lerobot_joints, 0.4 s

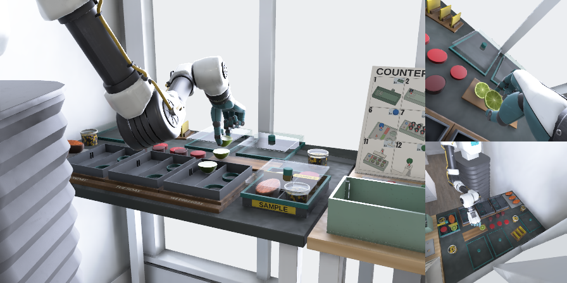R joints 15 22 88 10 -66 18, 521 -402 83, 0 0 -100, 95 -31 0, 25, tips 15 18 124, 15 74 125, 6 43 70, -10 41 63, -21 39 56. Torso joints 392. Base. Camera -706 -540 439, 95 13 -28, 13 -99 -2
{"j1.pos": 14.8, "j2.pos": 21.9, "j3.pos": 87.6, "j4.pos": 10.3, "j5.pos": -66.1, "j6.pos": 18.5, "grip.pos": 26, "thumb_x.pos": 15.0, "thumb_y.pos": 18.3, "thumb_z.pos": 124.3, "index_x.pos": 14.7, "index_y.pos": 73.9, "index_z.pos": 125.2, "middle_x.pos": 6.2, "middle_y.pos": 43.4, "middle_z.pos": 70.5, "ring_x.pos": -9.9, "ring_y.pos": 40.5, "ring_z.pos": 62.8, "little_x.pos": -21.3, "little_y.pos": 39.4, "little_z.pos": 56.5, "t1.pos": 391.5, "forward.pos": 0.0, "left.pos": 0.0, "turn_left.pos": 0.0}

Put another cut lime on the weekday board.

{"j1.pos": 10.8, "j2.pos": 18.3, "j3.pos": 97.1, "j4.pos": 18.1, "j5.pos": -69.4, "j6.pos": 1.6, "grip.pos": 24, "thumb_x.pos": 15.1, "thumb_y.pos": 20.4, "thumb_z.pos": 124.0, "index_x.pos": 14.7, "index_y.pos": 72.3, "index_z.pos": 125.2, "middle_x.pos": 6.2, "middle_y.pos": 43.3, "middle_z.pos": 72.2, "ring_x.pos": -9.7, "ring_y.pos": 40.6, "ring_z.pos": 63.4, "little_x.pos": -21.3, "little_y.pos": 39.5, "little_z.pos": 57.4, "t1.pos": 391.5, "forward.pos": 0.0, "left.pos": 0.0, "turn_left.pos": 0.0}
